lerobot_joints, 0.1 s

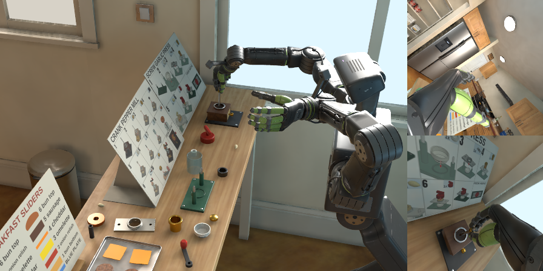R joints 107 59 -104 78 64 -81 74, 571 -486 141, 0 1 -100, 59 -81 -1, 7, tips 15 36 124, 24 58 125, 6 57 125, -10 43 56, -22 42 52. L joints 9 147 53 140 -109 109 16, 321 251 536, 98 12 17, 13 -99 -9, 96, tips 15 12 123, 21 -106 124, 4 -106 125, -13 -107 122, -28 -104 102. Torso joints 394. Base. Camera 147 1515 1291, 20 -80 -56, -97 -24 1
{"right_j1.pos": 107.5, "right_j2.pos": 59.1, "right_j3.pos": -104.4, "right_j4.pos": 77.8, "right_j5.pos": 63.6, "right_j6.pos": -81.1, "right_j7.pos": 73.7, "right_grip.pos": 7, "right_thumb_x.pos": 14.7, "right_thumb_y.pos": 35.9, "right_thumb_z.pos": 124.4, "right_index_x.pos": 24.0, "right_index_y.pos": 58.1, "right_index_z.pos": 125.4, "right_middle_x.pos": 6.2, "right_middle_y.pos": 57.0, "right_middle_z.pos": 125.0, "right_ring_x.pos": -10.4, "right_ring_y.pos": 42.9, "right_ring_z.pos": 56.4, "right_little_x.pos": -21.9, "right_little_y.pos": 41.6, "right_little_z.pos": 51.7, "left_j1.pos": 8.9, "left_j2.pos": 146.6, "left_j3.pos": 52.7, "left_j4.pos": 139.5, "left_j5.pos": -108.6, "left_j6.pos": 109.1, "left_j7.pos": 15.6, "left_grip.pos": 100, "left_thumb_x.pos": 15.0, "left_thumb_y.pos": 12.0, "left_thumb_z.pos": 123.1, "left_index_x.pos": 21.1, "left_index_y.pos": -105.6, "left_index_z.pos": 124.2, "left_middle_x.pos": 4.0, "left_middle_y.pos": -106.2, "left_middle_z.pos": 125.3, "left_ring_x.pos": -12.6, "left_ring_y.pos": -106.9, "left_ring_z.pos": 121.5, "left_little_x.pos": -28.1, "left_little_y.pos": -104.4, "left_little_z.pos": 102.2, "t1.pos": 394.4, "forward.pos": 0.0, "left.pos": 0.0, "turn_left.pos": 0.0}

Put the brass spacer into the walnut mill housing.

{"right_j1.pos": 104.1, "right_j2.pos": 59.7, "right_j3.pos": -104.7, "right_j4.pos": 78.8, "right_j5.pos": 62.0, "right_j6.pos": -78.3, "right_j7.pos": 76.1, "right_grip.pos": 0, "right_thumb_x.pos": 16.2, "right_thumb_y.pos": 43.9, "right_thumb_z.pos": 122.4, "right_index_x.pos": 23.1, "right_index_y.pos": 54.0, "right_index_z.pos": 124.4, "right_middle_x.pos": 6.1, "right_middle_y.pos": 54.0, "right_middle_z.pos": 123.7, "right_ring_x.pos": -10.6, "right_ring_y.pos": 43.2, "right_ring_z.pos": 56.2, "right_little_x.pos": -21.2, "right_little_y.pos": 40.8, "right_little_z.pos": 52.3, "left_j1.pos": 8.9, "left_j2.pos": 146.6, "left_j3.pos": 52.7, "left_j4.pos": 139.5, "left_j5.pos": -108.6, "left_j6.pos": 109.1, "left_j7.pos": 15.6, "left_grip.pos": 100, "left_thumb_x.pos": 15.0, "left_thumb_y.pos": 11.9, "left_thumb_z.pos": 123.1, "left_index_x.pos": 21.1, "left_index_y.pos": -105.6, "left_index_z.pos": 124.2, "left_middle_x.pos": 4.0, "left_middle_y.pos": -106.2, "left_middle_z.pos": 125.3, "left_ring_x.pos": -12.6, "left_ring_y.pos": -106.9, "left_ring_z.pos": 121.5, "left_little_x.pos": -28.1, "left_little_y.pos": -104.4, "left_little_z.pos": 102.2, "t1.pos": 394.4, "forward.pos": 0.0, "left.pos": 0.0, "turn_left.pos": 0.0}
